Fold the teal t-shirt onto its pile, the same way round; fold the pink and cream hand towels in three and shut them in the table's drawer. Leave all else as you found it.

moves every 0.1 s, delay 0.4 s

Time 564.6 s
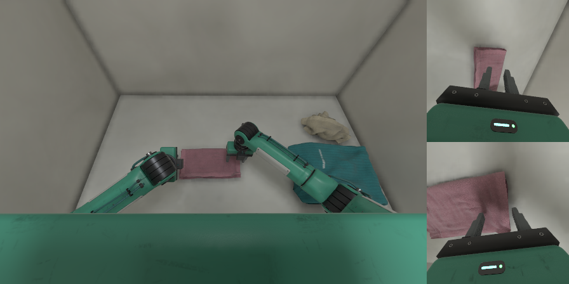C557 R525695352490600500600510500064e595636284 L463658333500585553500447585028e388639257 E500557

R500502499
R500501499500500501489
R499500499500500502500
R498500499500500502490
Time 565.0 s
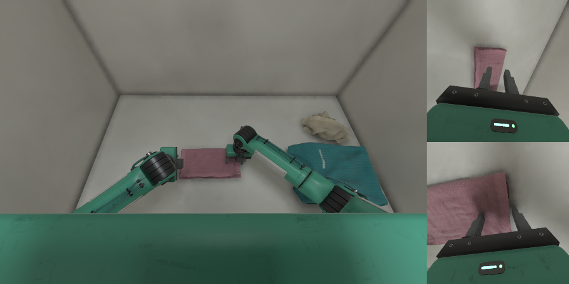C557 R525701352490600500600510500064e594637284 L463658333500585553500447585028e387639257 E500557

R497500499500500502490
R497500499500500502493
R496500499501500503500
R496500499501500503492
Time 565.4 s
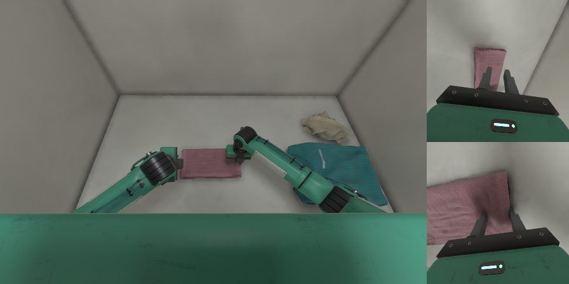C557 R525702352488599500599512500050e594638283 L463658333500585553500447585028e388639257 E500557

R496500499500500502500
R496500499500500502492
R496500499500500503500
R497500499500500503490
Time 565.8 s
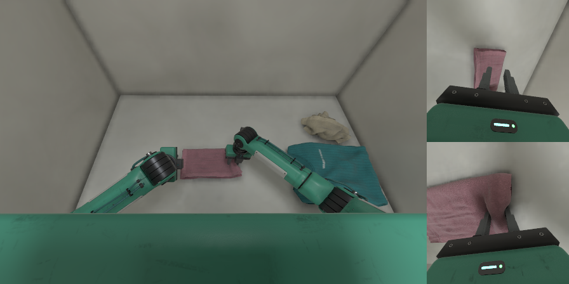C557 R523702352485599500599515500033e594638282 L463658333500585553500447585028e388639257 E500557

R498500499
hold
R499501499500500500493
R499501499500500500493
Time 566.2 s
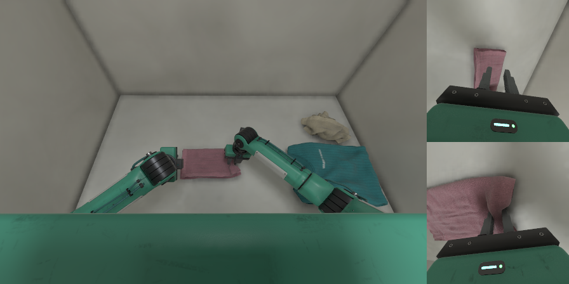C557 R522701352481598500598519500019e593638282 L463658333500585553500447585028e388639257 E500557

R499500499500500500494
R499500498500500500494
R499501499500500500494
hold
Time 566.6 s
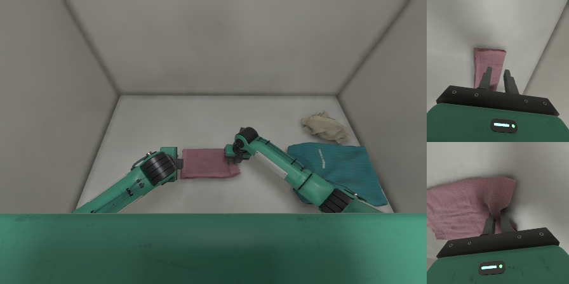C557 R521701352479598500598521500013e593638282 L463658333500585553500447585028e387639257 E500557

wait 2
R499494498
R498487498
R497483499
R497482500e502495507
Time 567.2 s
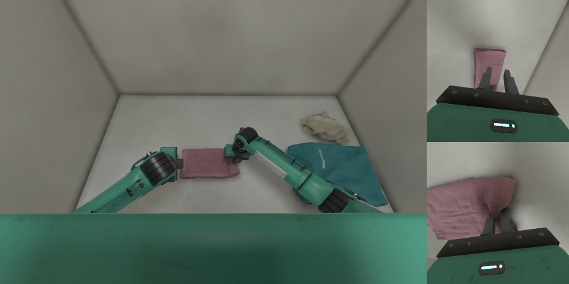C557 R520701352479598500598521500013e593639282 L463658333500585553500447585028e387639257 E500557

R497480500
R498479499
R497477499501501500500
R497475500502501500500
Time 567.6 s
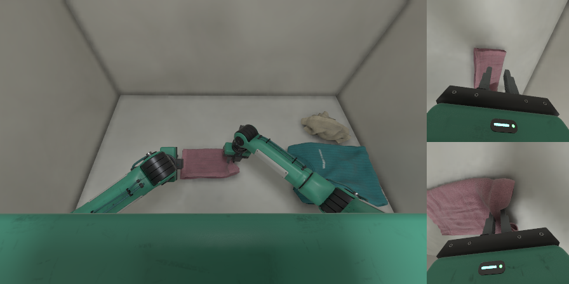C557 R519696352479598500598521500013e593638282 L463658333500585553500447585028e388639257 E500557

R496471500503500500500
R496469499503500501500
R496467500503501501500
R496465500504500500500
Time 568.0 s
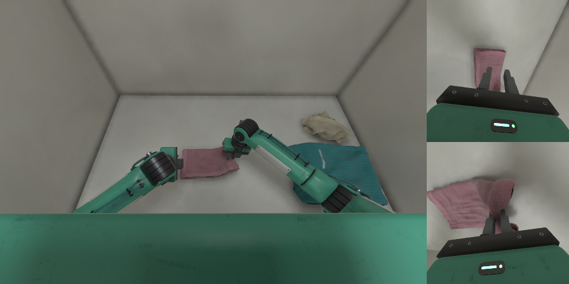C557 R518687352479598501598521499013e595636284 L463658333500585553500447585028e387639257 E500557

R496465499504500500500
R496465499503500501500
R497466499503500501500
R497465499503501501500
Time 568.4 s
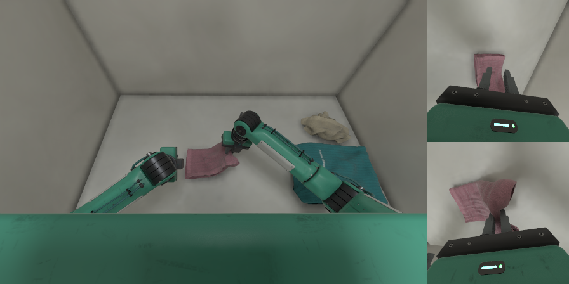C557 R516673352478597506598522500013e596635286 L463658333500585553500447585028e387639257 E500557

R497468499503501501500
R497470499503500501500
R498473499503500500500
R499475498503500500500
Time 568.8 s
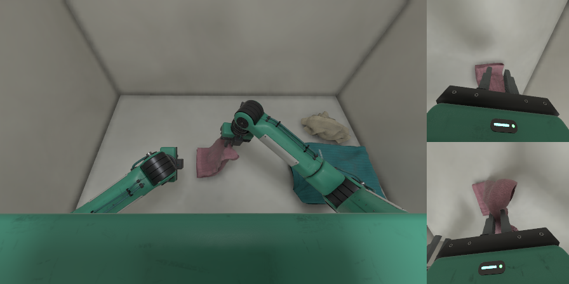C557 R515658352477597512597523501013e596633289 L463658333500585553500447585028e388639257 E500557

R500479498503501501500
R501482498503501501500
R503485498503500500500
R504487498
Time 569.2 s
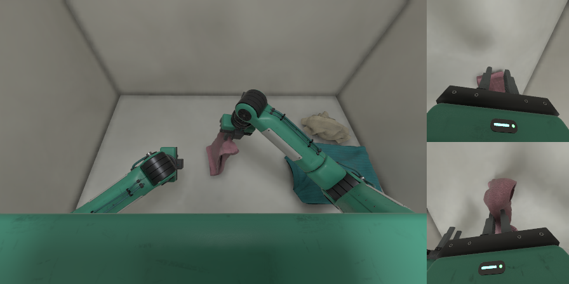C557 R514646352477596516597523502013e596631293 L463658333500585553500447585028e388639257 E500557

R503492498501500500500
R501497499
hold
hold
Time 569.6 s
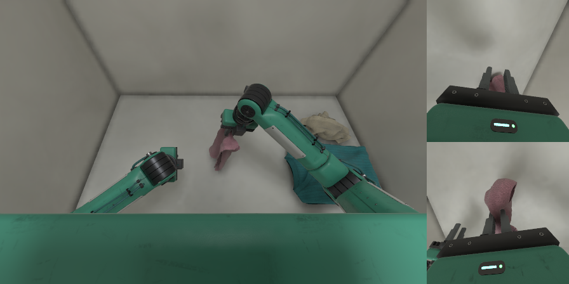C557 R514639351476595520597524502013e596629294 L463658333500585553500447585028e388639257 E500557

hold
hold
hold
hold
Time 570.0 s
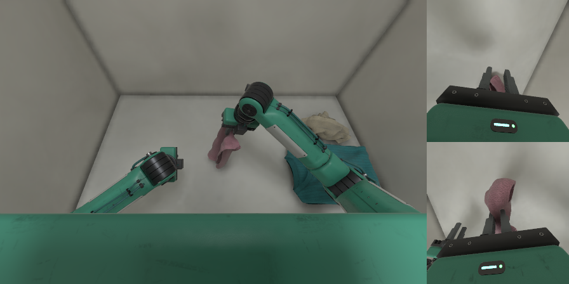C557 R515637351476595520597524502013e596629295 L463658333500585553500447585028e388639257 E500557

hold
hold
hold
hold
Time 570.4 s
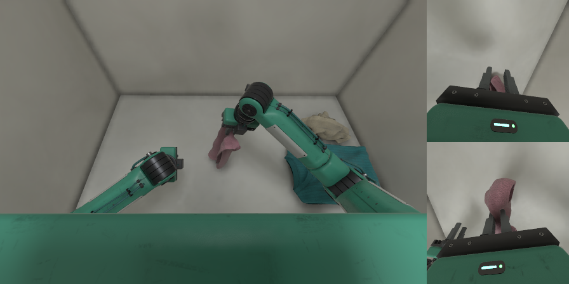C557 R515638351476595520597524502013e596629295 L463658333500585553500447585028e388639257 E500557

hold
hold
hold
hold
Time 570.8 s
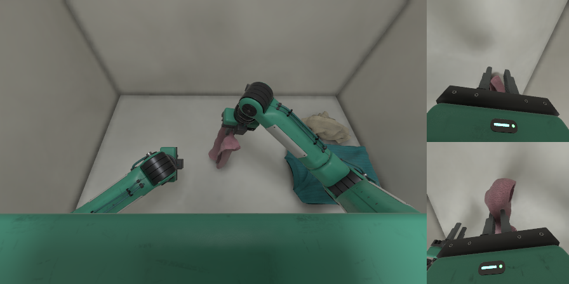C557 R515638351476595520597524502013e596629295 L463658333500585553500447585028e388639257 E500557

hold
hold
hold
hold
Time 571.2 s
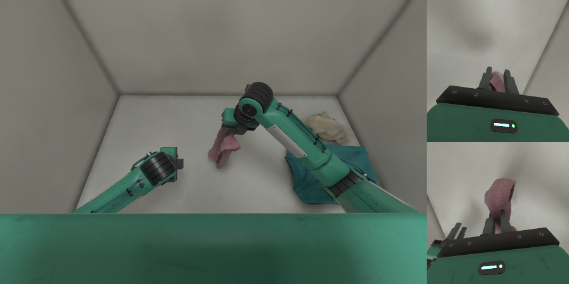C557 R515638351476595520597524502013e596629295 L463658333500585553500447585028e388639257 E500557

B498500500
B492500500
B481500500
B470500500
B459500500
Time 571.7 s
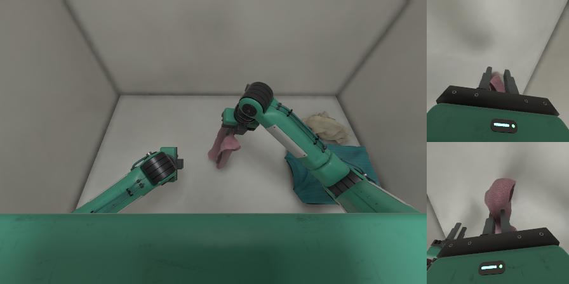C557 R515638351476595520597524502013e596629295 L463658333500585553500447585028e388639257 E500557

B450500500
B444500500
B440500501
B436500501
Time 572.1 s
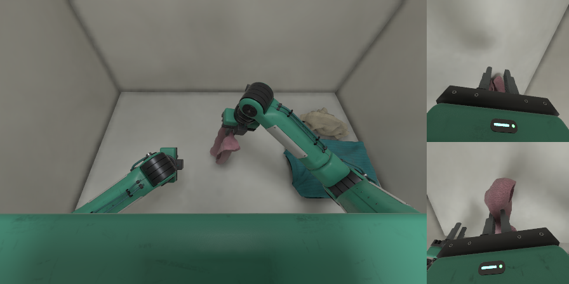C557 R515638350476595520597524502013e596629295 L463658332500585553500447585028e387639257 E500557

B434500500
B435500500
B437500500
B443500500
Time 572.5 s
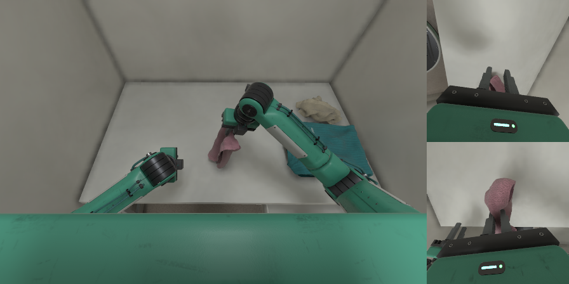C557 R515638351476595520597524502013e597629298 L463658332500585553500447585028e387639260 E500557

B449500500
B457500500
B467500500
B477500500
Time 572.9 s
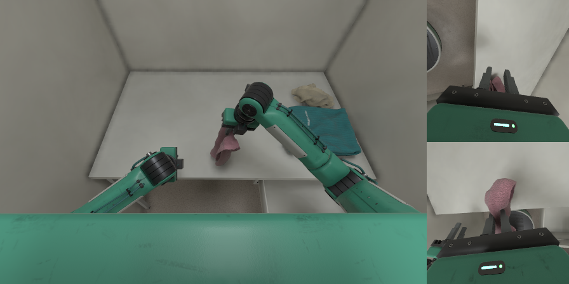C557 R515637352476595521597524502013e596629299 L463658333500585553500447585028e387639261 E500557

B488500500
hold
hold
hold
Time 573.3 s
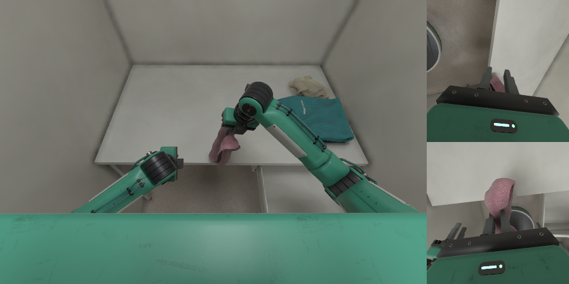C557 R515637352476595521597524502013e596629298 L463658334500585553500447585028e388639260 E500557

hold
hold
hold
hold
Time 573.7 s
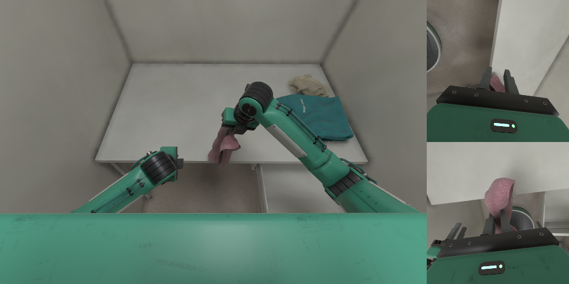C557 R515638352477595520597524502013e596629294 L463659333500585553500447585028e388639257 E500557

hold
hold
hold
hold
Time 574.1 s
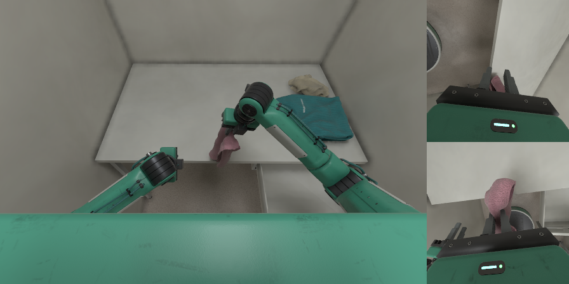C557 R515637351476595521597524502013e596629295 L463658333500585553500447585028e387639258 E500557

hold
hold
hold
hold
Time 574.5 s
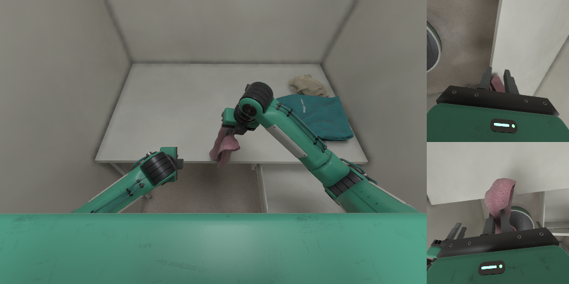C557 R515638351476595520597524502013e596629295 L463658333500585553500447585028e388639257 E500557

hold
hold
hold
hold
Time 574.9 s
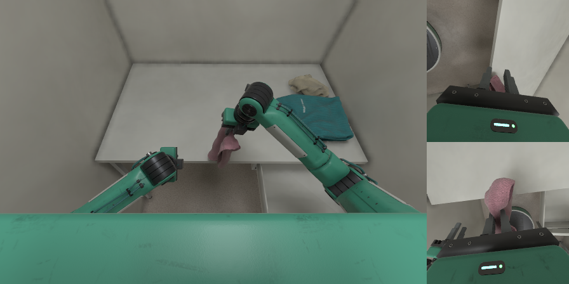C557 R515638351476595520597524502013e596629295 L463658333500585553500447585028e388639257 E500557

hold
hold
hold
hold
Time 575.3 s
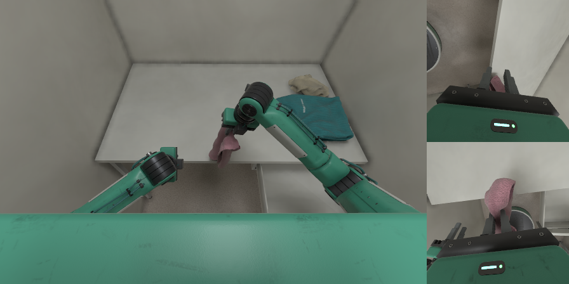C557 R515638351476595520597524502013e596629295 L463658333500585553500447585028e387639257 E500557

hold
hold
hold
hold
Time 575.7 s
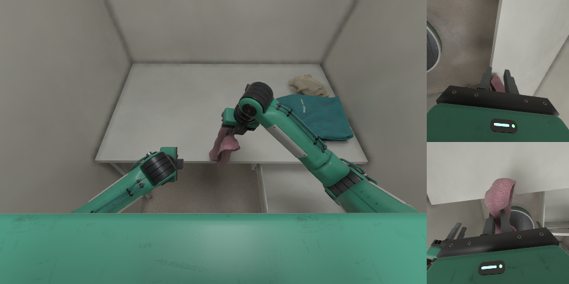C557 R515638351476595520597524502013e596629295 L463658333500585553500447585028e387639257 E500557

hold
hold
hold
hold
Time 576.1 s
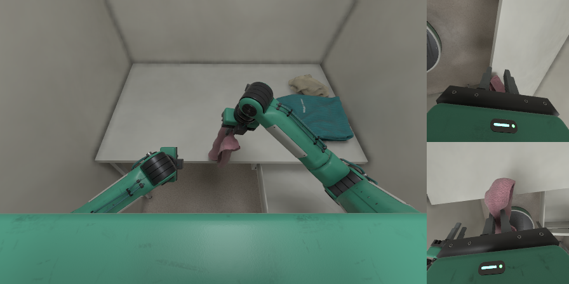C557 R515638351476595520597524502013e596629295 L463658333500585553500447585028e387639257 E500557

hold
hold
hold
hold
hold
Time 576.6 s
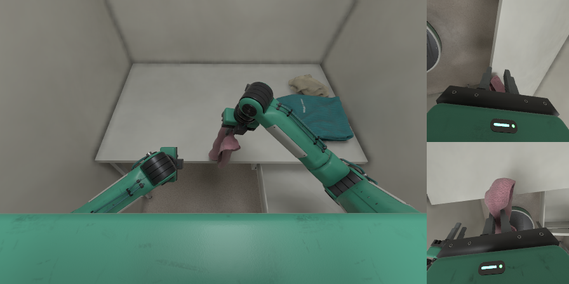C557 R515638351476595520597524502013e596629295 L463658333500585553500447585028e387639257 E500557

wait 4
R504500484
R507501470500500501500
R508503465500500502500
R509505467500500502500
R509507471
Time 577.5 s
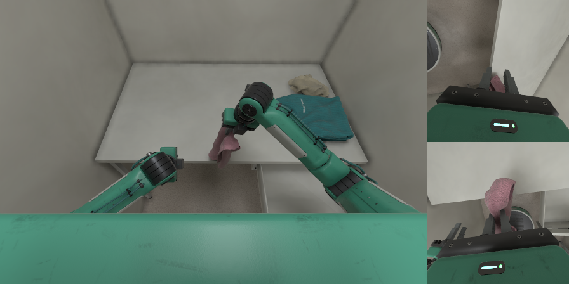C557 R515638351476595520597524502013e596629295 L463658333500585553500447585028e388639257 E500557

R509508475500500501500
R509509480500500502500
R509510484
R510514488499500502500
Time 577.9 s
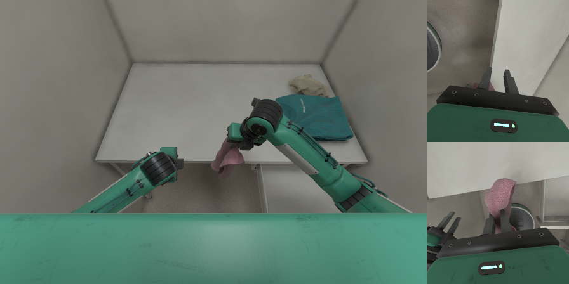C557 R518640337474594521597526502012e602632286 L463658333500585553500447585028e387639257 E500557

R510518491498500502500
R510525493498499502500
R509531494498499502500
R510536494498500503500
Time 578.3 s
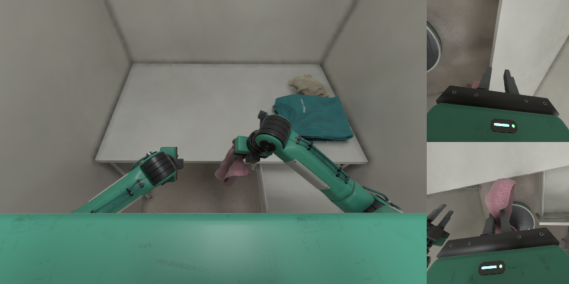C557 R522644329473594521596527502012e609634277 L463658333500585553500447585028e387639257 E500557

R510539494498500503500
R511543494498499502500
R511544495498499502500
R512544495498500503500
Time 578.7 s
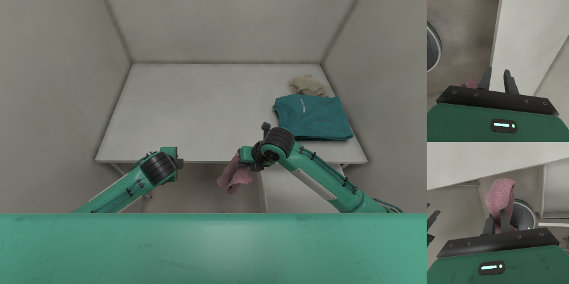C557 R526657326470594517595530502012e615634267 L463658333500585553500447585028e387639257 E500557

R512543495498500502500
R513540496498500502500
R514537497498499502500
R516532497498499503500
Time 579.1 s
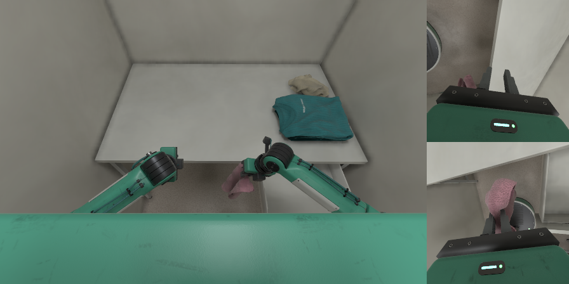C557 R531676324467593513594533502012e619634257 L463658333500585553500447585028e387639258 E500557

R517527498
R519522498498500502500
R522519498497500503500
R526516500497499503500
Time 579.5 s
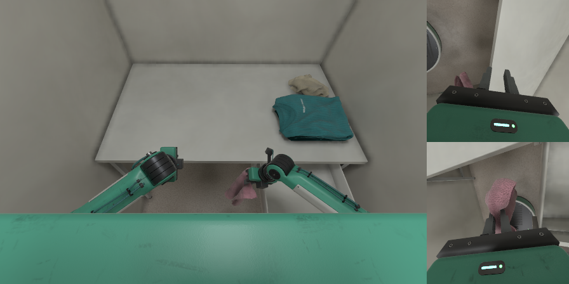C557 R536692323464593510593536501012e621633251 L463658333500585553500447585028e387639258 E500557

R530515500497499503500
R531513500498500503500
R532512499498500503500
R532510499497499502500
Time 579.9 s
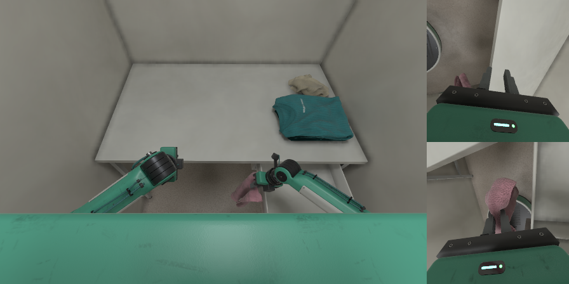C557 R546704323461592506592539500012e624631249 L463658333500585553500447585028e387639258 E500557

R532508499497499502500
R531507499
R530506499
R529505499
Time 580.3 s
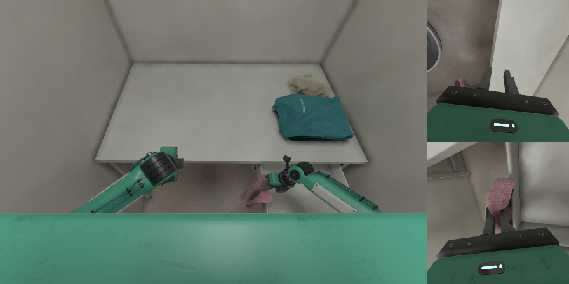C557 R560710323457590503590543500012e629627247 L463658333500585553500447585028e387639258 E500557

R529504499
R529504499
R529504499
R530503499
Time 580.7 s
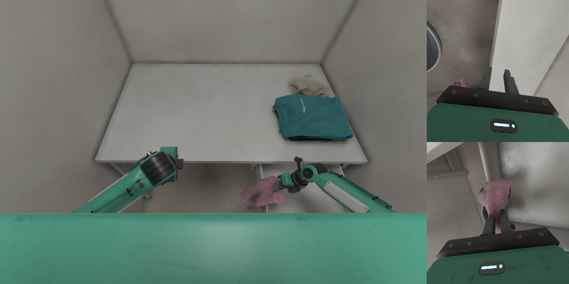C557 R572713323456590500590544499012e633623247 L463658333500585553500447585028e387639257 E500557

R529502499
R529501499
R527500499
R516499499
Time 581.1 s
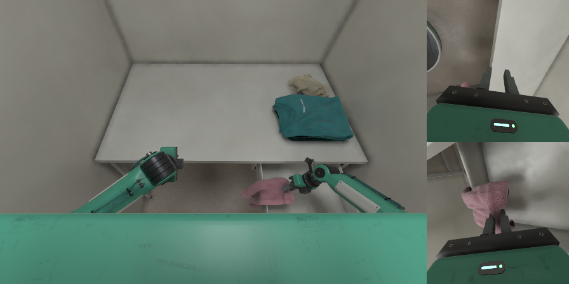C557 R587715323456590500590544499012e636620245 L463658333500585553500447585028e387639258 E500557

hold
R499499499
hold
hold
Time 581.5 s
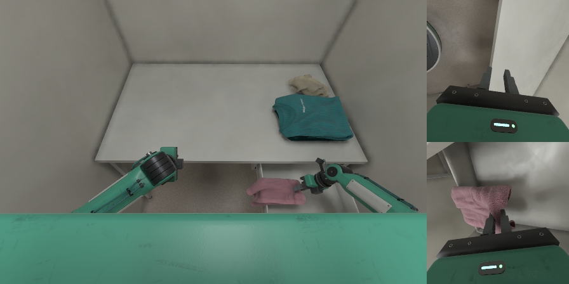C557 R599716323456590501590544499012e638617245 L463658333500585553500447585028e387639258 E500557

hold
hold
hold
hold
